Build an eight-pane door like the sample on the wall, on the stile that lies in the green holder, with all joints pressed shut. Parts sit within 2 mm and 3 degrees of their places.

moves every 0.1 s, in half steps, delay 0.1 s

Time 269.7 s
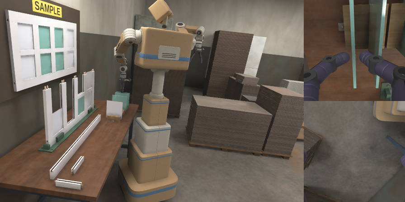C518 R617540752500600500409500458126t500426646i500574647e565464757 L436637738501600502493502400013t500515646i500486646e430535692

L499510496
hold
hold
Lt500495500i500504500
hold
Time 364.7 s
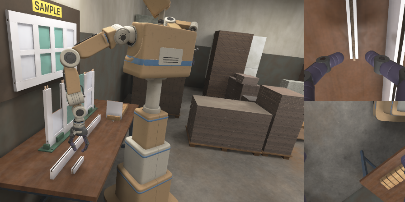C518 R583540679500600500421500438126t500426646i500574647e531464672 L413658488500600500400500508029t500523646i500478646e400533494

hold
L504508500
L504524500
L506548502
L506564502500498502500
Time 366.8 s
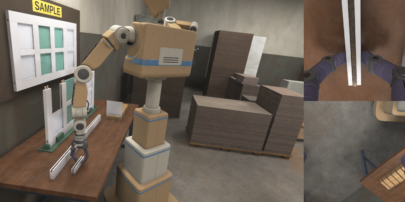C518 R583540679500600500421500438126t500426646i500574647e531464672 L414678488500600500400500508014t500515646i500484647e414553501

Lt500470481i500544469
Lt500470482i500544469
hold
hold
L502484500
L500468500
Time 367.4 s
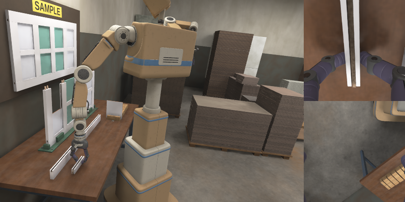C518 R583540679500600500421500438126t500426646i500574647e531464672 L414678488500600500400500508011t500512645i500485646e414553501

L498442498
L500422498502500498500
L500414502
L497418510
L487432539
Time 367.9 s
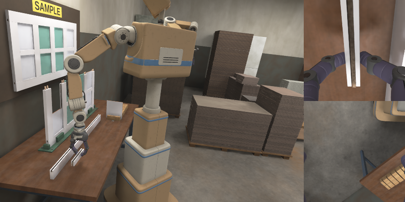C518 R583540679500600500421500438126t500426646i500574647e531464672 L413663488500600500400500507011t500512645i500485646e402538496

L473444570
L461452599502500498500e465454516
L455456611e468464524
L454452613e472468526
L451444610502502498500
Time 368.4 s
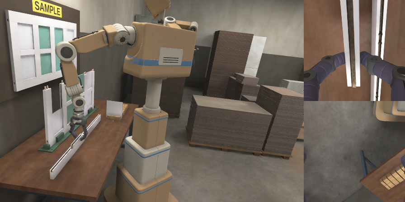C518 R583540679500600500421500438126t500426646i500574647e531464672 L405649507501600501400501507011t500512645i500485646e393524496

L451430600
L450418592500500498500
L449408578
L449400570
L457406551
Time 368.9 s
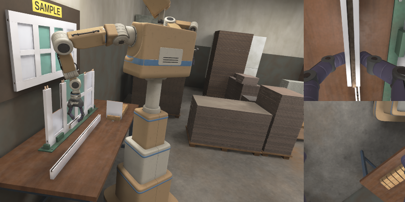C518 R583540679500600500421500438126t500426646i500574647e531464672 L392630533502600502400501508011t500512645i500485646e389514499

L467418538500500498500
L470426528
L472428526
L466414528
L458400533
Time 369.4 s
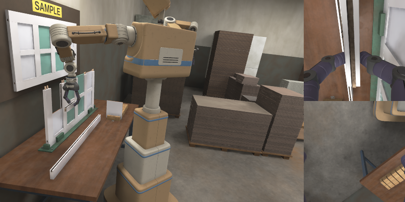C518 R583540679500600500421500438126t500426646i500574647e531464672 L382609543502600502400502508011t500512645i500485646e388507498

L452390533
L450390531
Re498502500 L455406523i500545468e486470529
Re500502500 L459420517e486456531
Re500502500 L463432511e490448529
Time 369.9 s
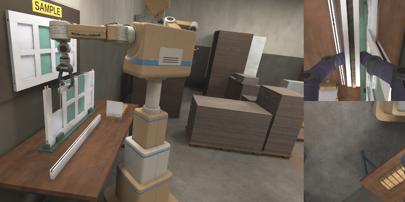C518 R583540679500600500421500438126t500426646i500574647e531464672 L370583550502600502400502508011t500512645i500485646e386500502

L462436507e494446526
L460446503500500500500e494456528
L458458503e494466528
L466488502e494482526
L474520504
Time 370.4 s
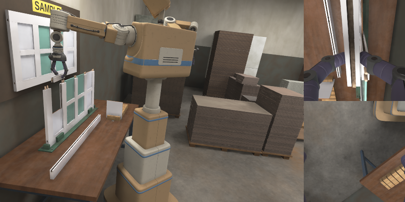C518 R583540679500600500421500438126t500426646i500574647e531464673 L359569552503600502400503508011t500512645i500485646e384489507

L486536501
L498532500
L504520498
L504506500
hold
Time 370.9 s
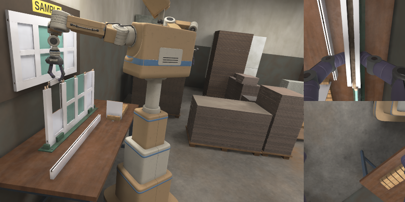C518 R582540679500600500421500438126t500426646i500574647e531464672 L355576552503600502400503508011t500512645i500485646e383490510

hold
hold
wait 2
L506496498
hold
hold
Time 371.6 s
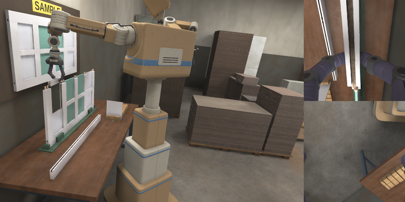C518 R583540679500600500421500438126t500426646i500574647e531464672 L355577552503600502400503508011t500512645i500485646e383490510

L502496500
L502502502500498498500
L500510504
L502514504
L502512502
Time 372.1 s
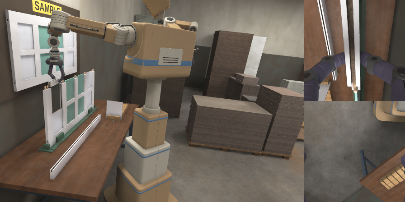C518 R583540679500600500421500438126t500426646i500574647e531464672 L355578553504600502400504507011t500512645i500485646e383491511

L504506498
L504502494498500500500t500472483i500545467
L504502496494500500500
L504502502492500501500
L504502504
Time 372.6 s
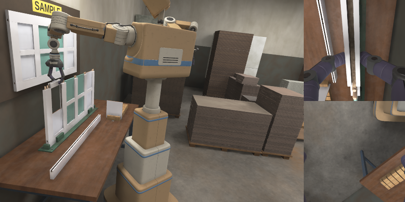C518 R583540679500600500421500438126t500426646i500574647e531464672 L355581552504600500400504507011t500513645i500485646e382491513

hold
hold
hold
L504500500
L504502500
